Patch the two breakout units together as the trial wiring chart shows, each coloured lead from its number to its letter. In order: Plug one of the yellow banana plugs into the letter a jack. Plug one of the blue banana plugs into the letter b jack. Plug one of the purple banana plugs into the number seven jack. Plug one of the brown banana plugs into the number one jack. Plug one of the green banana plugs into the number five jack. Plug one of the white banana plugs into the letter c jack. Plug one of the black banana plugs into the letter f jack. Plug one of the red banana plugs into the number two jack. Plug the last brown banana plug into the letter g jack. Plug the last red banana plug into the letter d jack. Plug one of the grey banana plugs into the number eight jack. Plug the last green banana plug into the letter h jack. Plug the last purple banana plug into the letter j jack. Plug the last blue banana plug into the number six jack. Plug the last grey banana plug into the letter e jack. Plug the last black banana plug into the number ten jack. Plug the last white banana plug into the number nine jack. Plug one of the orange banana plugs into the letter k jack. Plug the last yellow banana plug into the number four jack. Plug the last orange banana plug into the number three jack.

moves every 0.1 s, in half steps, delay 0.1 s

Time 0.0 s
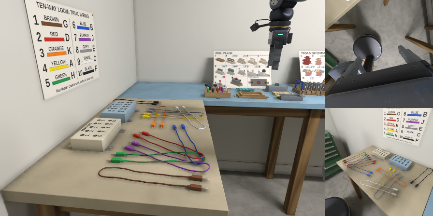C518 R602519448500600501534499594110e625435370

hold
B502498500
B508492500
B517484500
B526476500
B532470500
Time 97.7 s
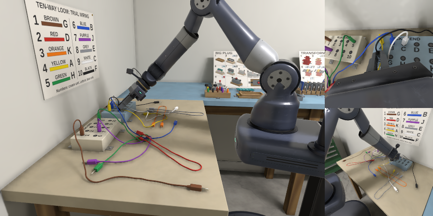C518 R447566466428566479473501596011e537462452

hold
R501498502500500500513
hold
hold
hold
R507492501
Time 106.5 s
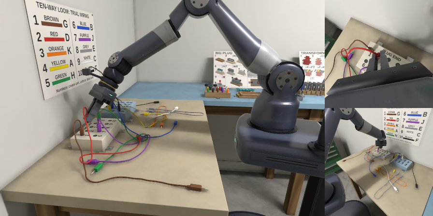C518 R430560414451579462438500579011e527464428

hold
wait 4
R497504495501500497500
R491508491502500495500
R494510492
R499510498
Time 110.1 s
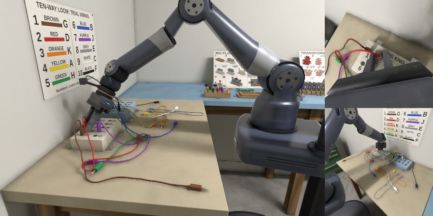C518 R428568413454581463438501579024e523469427

R520456512
R529440512
R538432507504496495500
R548432502512490489500
R562436490523484483500
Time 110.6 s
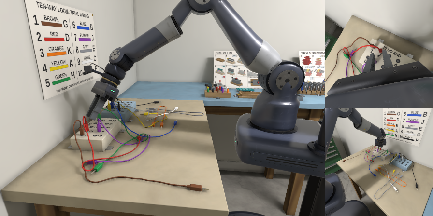C518 R435554415456582464437500577024e532458427

R580442476533478476500
R596460463539474470500
R607486454541470467500
R604518452541470467500
R592546456540472470500
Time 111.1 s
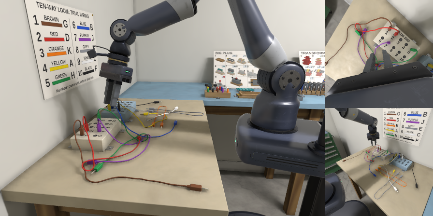C518 R455544407481597483422496563024e542449419

R573564466537476471500
R549572476531478477500
R527568488522484482500
R517562493514490488500
R510550497506494494500
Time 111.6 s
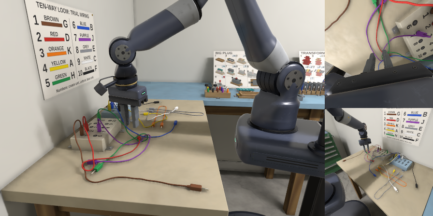C518 R472562399506599514410500543024e536456406

R506536499
R503524501
hold
hold
hold
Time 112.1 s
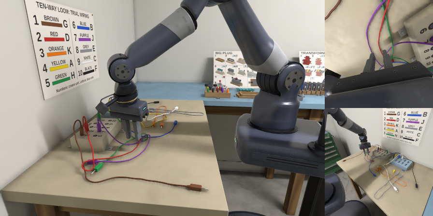C518 R473570398507599515409500542024e533459405

R503510505500500500497
R502520508500500500497
R500526509
R500524509501502502500
R502526508
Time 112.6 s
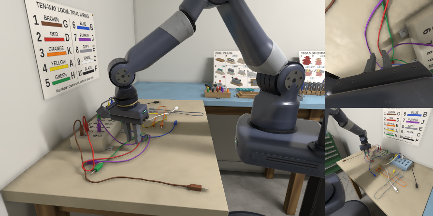C518 R472574399507599515409500542021e531461405

R504528507
R505526504
R505518504
R504508503
hold
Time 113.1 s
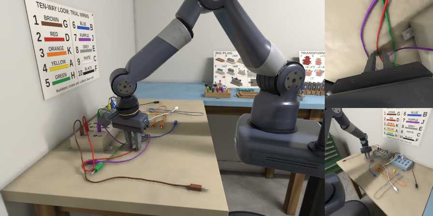C518 R473581400507598516409500542021e528464405

hold
R503498501500500500479
hold
hold
hold
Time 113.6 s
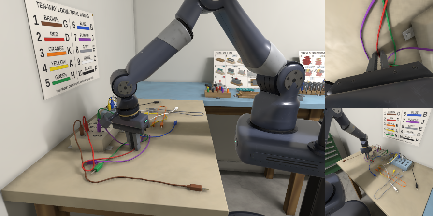C518 R473581400507598516409500542003e528464405

hold
hold
R502490490
R502482478
R504476469
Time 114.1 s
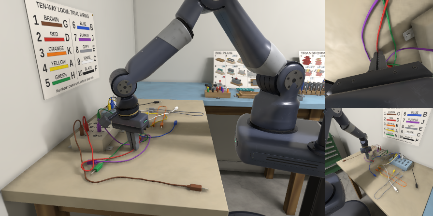C518 R473579398507598516409500542003e529463403

R508472464
R514470459
R520470456
R530476455
R541482458
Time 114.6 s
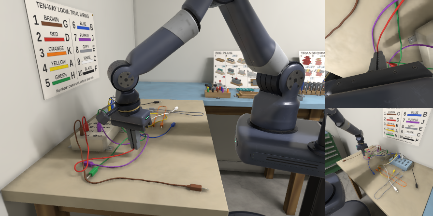C518 R477572386507598516409499542003e534459398

R549496465
R555508471
R556518477
R552522484
R545524487
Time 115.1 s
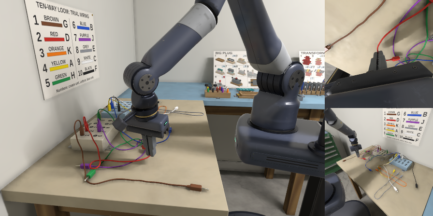C518 R491575379507598516409500542003e540456394

R540524490
R536522492
R528518494
R516510496
hold
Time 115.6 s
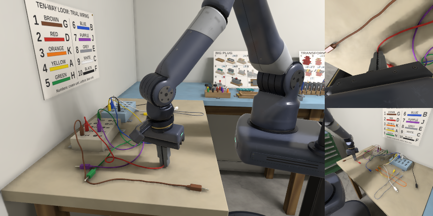C518 R499580376507598516409500542003e541456391

hold
hold
R501498502500500500521
hold
hold
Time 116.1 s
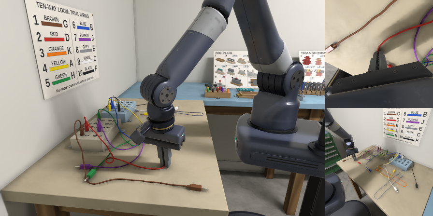C518 R499580376507598516409500542013e541456391

hold
hold
hold
R503496501
R504486495501504497500
R507474487503510494500
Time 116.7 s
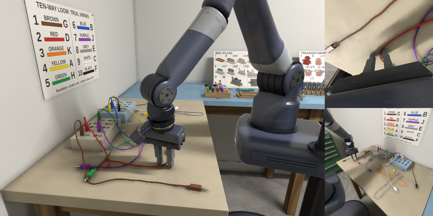C518 R499579376508598516410500543024e542456391

R508472480507522487500
R509478479509534482500
R509482479512546476500
R509484479515554472500
R508486480515558469500
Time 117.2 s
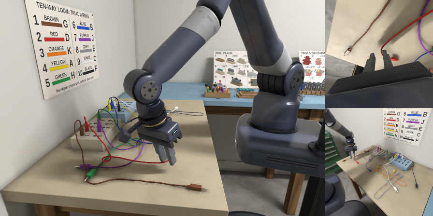C518 R501574370529594518427509568024e539459389

R508486480514558467500
R509488479514558467500
R511488478516558467500
R509488479517558468500
R509490479515558469500
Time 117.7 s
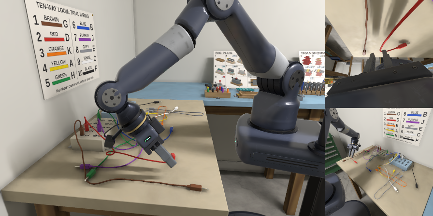C518 R503570364565576503483510598024e526473389

R511490478512554471500
R513490473512546476500
R513492468510534481500
R514496467505524488500
R515504472502512495500
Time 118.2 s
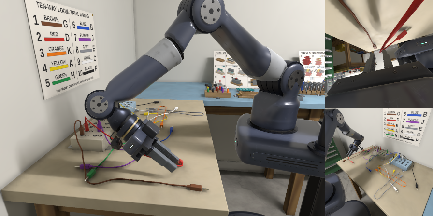C518 R505569357576563484520500598024e522478391

R512510480
R506508490
hold
hold
hold
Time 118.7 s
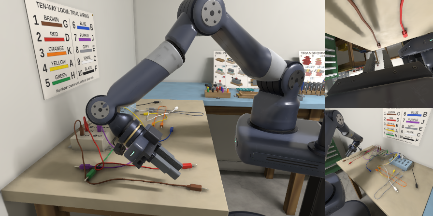C518 R507570353577562482523500597024e522479389

hold
R513508500
R526516498
R535522497500498500500
R537524496
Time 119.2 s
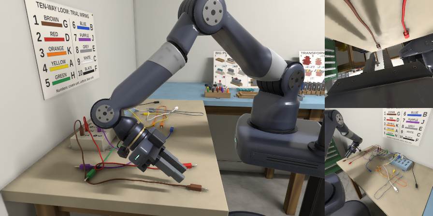C518 R511573353577562482523500597024e522479388

R534524496500498500500
R528520497
R517516498
R511510499
hold
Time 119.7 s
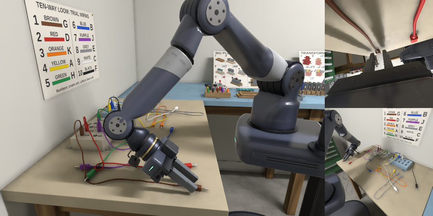C518 R517579351577561483522500598024e523479386

R503500501
hold
hold
R501498502500498500476
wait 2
R503500501
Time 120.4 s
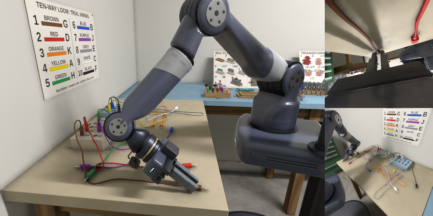C518 R517579351577561483521500598011e523480386

hold
hold
R502490504499502503500
R501470506498502505500
R495448516494504510500
R486434530489508517500
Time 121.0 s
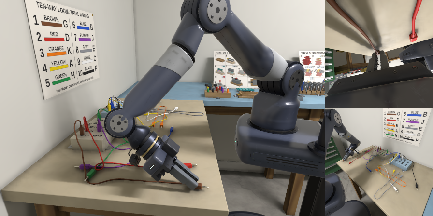C518 R517575352575563482522501597011e526473388

R474428550483512527500
R462426570479516536500
R455434585480520543500
R447440596481520549500
R444446604487520552500
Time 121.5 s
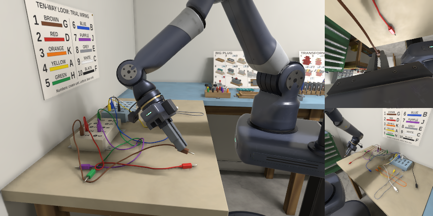C518 R507557369548578461532526591011e541451409

R443454605491520552500
R438460610497518554500
R437466612503516553500
R437470615508514554500
R435474616514512552500
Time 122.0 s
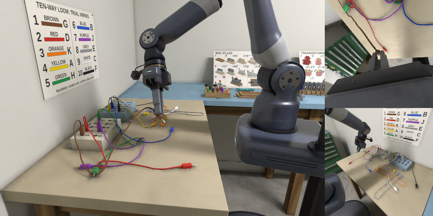C518 R490545399499588453528546585011e559440423

R431478618519510549500
R430482621524508546500
R430486621527506542500
R429490622530506539500
R429496622532504535500
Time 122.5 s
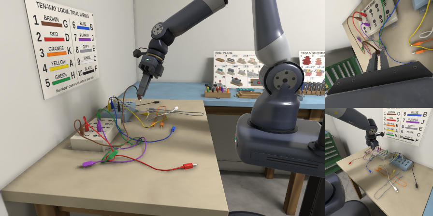C518 R472540432458586472516537591011e562439430

R429502622536502533500
R431512618537502528500
R436520609536502521500
R441534594531500515500
R453548574525500509500
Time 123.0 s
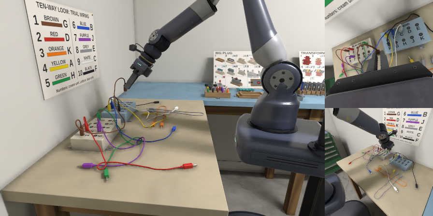C518 R455542463437578500511510599011e552446438

R466558555517500502500
R480562531508500498500
R490556515502500495500
R496544505499502494500
R498530501
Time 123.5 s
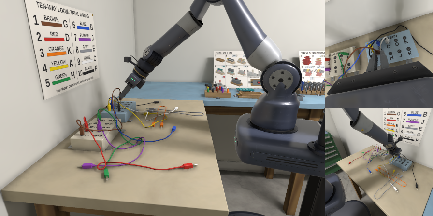C518 R448556474437577507511500599011e543453444

R502514499
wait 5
R502498499
hold
hold
hold
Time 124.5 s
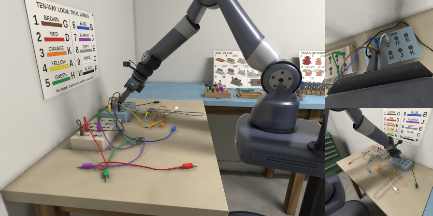C518 R448560474438578508512500599011e540455444

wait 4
R504500503497500499500
R506504503496500497500
R505506504496500497500
R503506501
R502506499
R502508499
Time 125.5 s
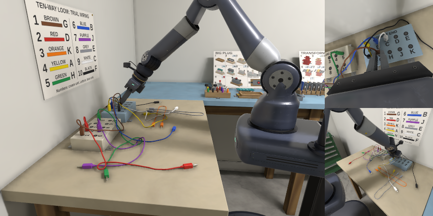C518 R449562474440580506512502599011e540456445

R502512499
R503514501
R501510502
hold
hold
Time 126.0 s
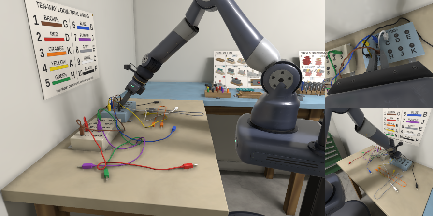C518 R449564474439579505512502599011e539457446

R500516500
R500524500
R500528500
R501534502
R500536500
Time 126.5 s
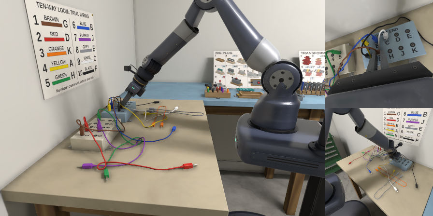C518 R449565474438578506512502599011e538458446

hold
R500522500
R501512502
R501506502
R501502502
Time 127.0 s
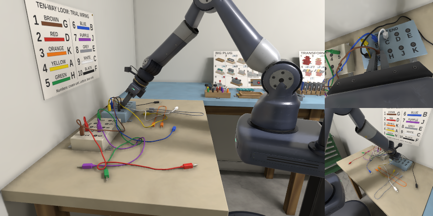C518 R449566474439579506512502599011e538458446

hold
hold
R501502502499500498510
R501502502499500498506
hold
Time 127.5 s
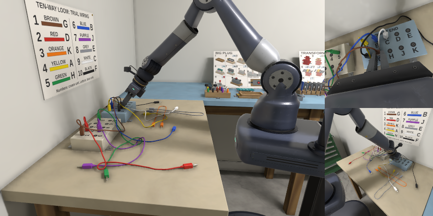C518 R449566474439579506512502599017e538459446

hold
R502498499
R502494499
R502488499
hold
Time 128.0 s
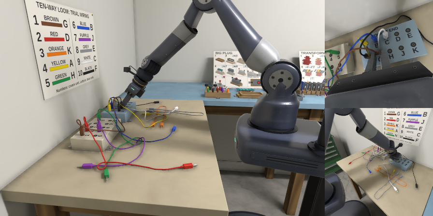C518 R448566474440580506512502599017e538458446

hold
hold
R503498501500500500483
hold
hold
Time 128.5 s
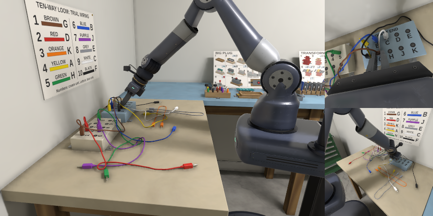C518 R449565474440580505512502599011e538458446

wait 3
R501500502
R499504503502500499500
R499512503
R499522503
R499528503
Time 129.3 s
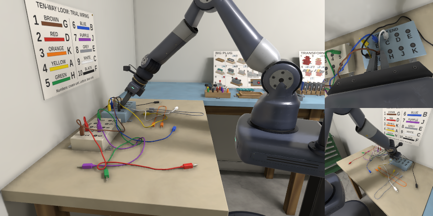C518 R448565474439579506511502599011e538458446

R499530503
R499526503
R499514503
R499506503
R501502502
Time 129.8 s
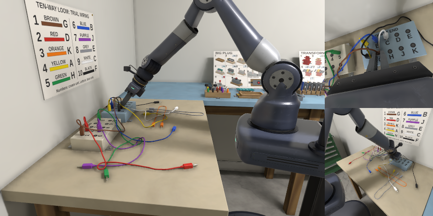C518 R448565474439579506511502599011e538458446

R501500502
hold
hold
R501492502504500503500
R503484501505500504500
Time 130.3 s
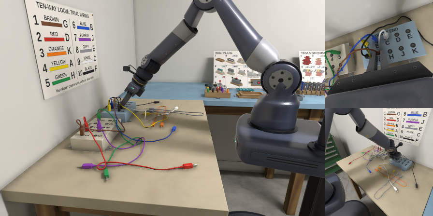C518 R448565474440580506511501599011e538458446

R502476499
R502476499
R503470501
R503478501
R502488499
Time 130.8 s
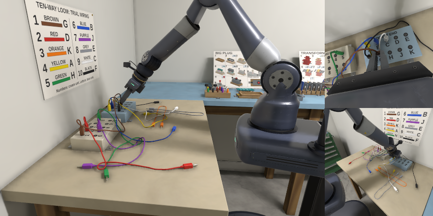C518 R448560474439579507511500599011e540455445

R502490499
hold
hold
hold
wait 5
R501506497
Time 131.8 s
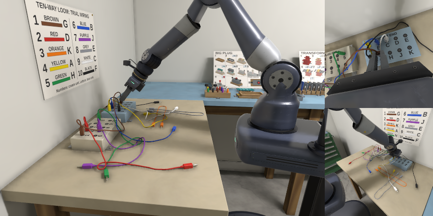C518 R448559474439579507511500599011e541455444

R503512496499500498500
R505508509
R508502523
R508498532
R508498528
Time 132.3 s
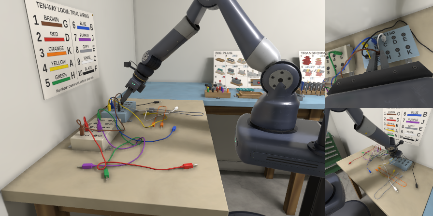C518 R449561477439579507511500599011e540456446

R502496508
R497496486
R493494474
R493494474
R498496483
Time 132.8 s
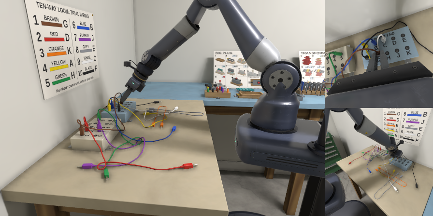C518 R448560475439579507511500599011e540456445

hold
hold
hold
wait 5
R503502501498500501500
R505504504
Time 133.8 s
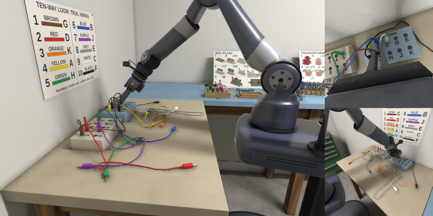C518 R448560474439579507511500599011e540456445

R508502514
R508500523
R508498528
R509498529
R509498529
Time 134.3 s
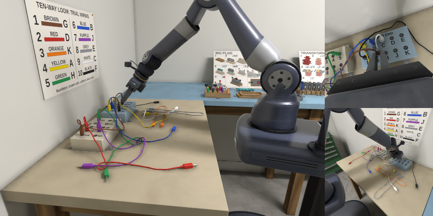C518 R449561479439579506511501599011e540456447

R508498528
R505498518
hold
R499498489
R496498475
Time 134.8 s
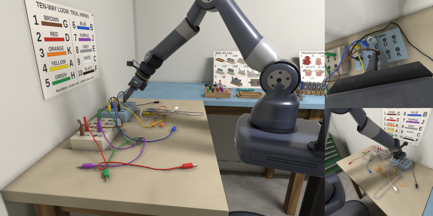C518 R450561484439579506511501599011e541457450

R495496469
R495494469
R495494469
R496496471
R498498483
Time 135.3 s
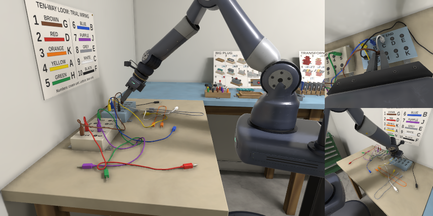C518 R448560476439579506512501599011e540456445

hold
hold
hold
R502498499
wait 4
R507486501
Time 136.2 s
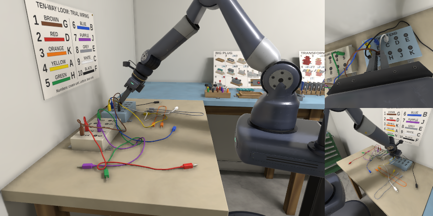C518 R448560474439579506511501599011e540456445

R512474501501500502500
R513468500
R513468502
R511474508
R509478513
